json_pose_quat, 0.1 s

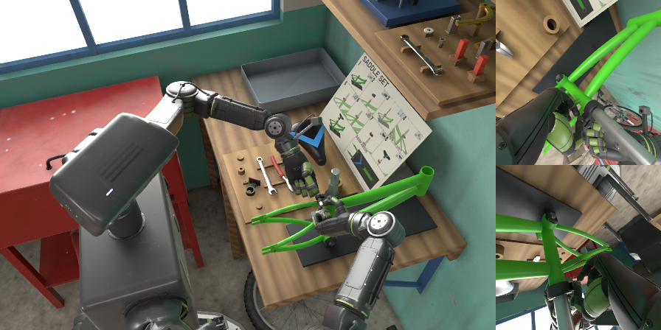R 472 115 992, -9 99 -9, -64 -13 -76, 3, tips 17 34 106, 18 59 109, 6 45 62, -11 43 56, -22 42 51. L 475 139 989, 1 -99 -11, -33 -11 94, 2, tips 17 -34 107, 18 -58 108, 6 -44 68, -10 -42 60, -21 -40 55. Base. Camera 153 -462 1898, 14 64 -75, 96 -28 -5
{"right": {"position": [0.472, 0.115, 0.992], "rotation": [0.621, -0.705, 0.225, 0.259], "gripper": 0.003, "thumb": [0.017, 0.034, 0.106], "index": [0.018, 0.059, 0.109], "middle": [0.006, 0.045, 0.062], "ring": [-0.011, 0.043, 0.056], "little": [-0.022, 0.042, 0.051]}, "left": {"position": [0.475, 0.139, 0.989], "rotation": [0.657, 0.735, -0.119, 0.115], "gripper": 0.002, "thumb": [0.017, -0.034, 0.107], "index": [0.018, -0.058, 0.108], "middle": [0.006, -0.044, 0.068], "ring": [-0.010, -0.042, 0.060], "little": [-0.021, -0.040, 0.055]}, "base": [0.000, 0.000, 0.000]}

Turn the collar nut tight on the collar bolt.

{"right": {"position": [0.473, 0.116, 0.993], "rotation": [0.621, -0.704, 0.226, 0.259], "gripper": 0.009, "thumb": [0.017, 0.031, 0.106], "index": [0.018, 0.063, 0.109], "middle": [0.006, 0.045, 0.063], "ring": [-0.010, 0.042, 0.056], "little": [-0.021, 0.041, 0.051]}, "left": {"gripper": 0.000, "thumb": [0.018, -0.037, 0.105], "index": [0.019, -0.054, 0.107], "middle": [0.006, -0.044, 0.067], "ring": [-0.010, -0.042, 0.059]}}
